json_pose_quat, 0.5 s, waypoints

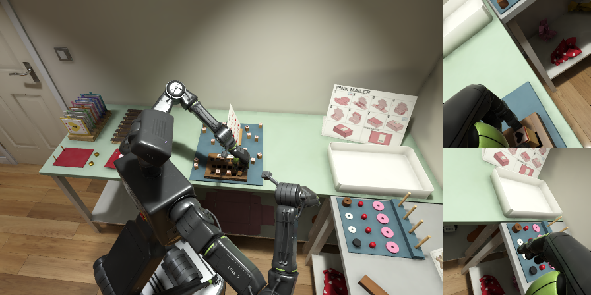R 360 -375 290, 0 0 -100, 100 0 0, 96, tips 15 -12 123, 21 106 124, 4 106 125, -13 107 122, -28 104 102. L 446 11 71, -12 1 -99, -70 71 9, 6, tips 15 -34 124, 15 -63 125, 7 -45 63, -10 -43 56, -22 -41 51. Base. Camera -138 -607 1107, 42 55 -72, 78 -62 -2
{"right": {"position": [0.360, -0.375, 0.290], "rotation": [0.002, -0.707, -0.707, 0.000], "gripper": 0.096, "thumb": [0.015, -0.012, 0.123], "index": [0.021, 0.106, 0.124], "middle": [0.004, 0.106, 0.125], "ring": [-0.013, 0.107, 0.122], "little": [-0.028, 0.104, 0.102]}, "left": {"position": [0.446, 0.011, 0.071], "rotation": [0.054, 0.383, -0.922, -0.027], "gripper": 0.006, "thumb": [0.015, -0.034, 0.124], "index": [0.015, -0.063, 0.125], "middle": [0.007, -0.045, 0.063], "ring": [-0.010, -0.043, 0.056], "little": [-0.022, -0.041, 0.051]}, "base": [0.000, 0.000, 0.000]}

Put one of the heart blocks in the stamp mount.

{"right": {"position": [0.360, -0.375, 0.291], "rotation": [0.001, -0.707, -0.707, 0.000]}, "left": {"position": [0.447, 0.012, 0.071], "gripper": 0.000, "thumb": [0.016, -0.047, 0.119], "index": [0.018, -0.049, 0.120], "little": [-0.021, -0.041, 0.052]}}
